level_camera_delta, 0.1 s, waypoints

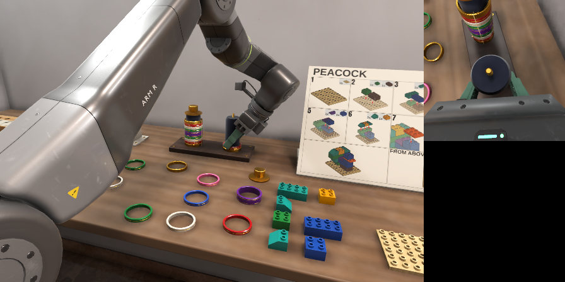R 66 303 804, -52 82 25, 45 1 89, 55. Base. Camera 344, 1 35 94, 100 -2 0

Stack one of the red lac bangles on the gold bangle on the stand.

R500500500500499500513 B500500500
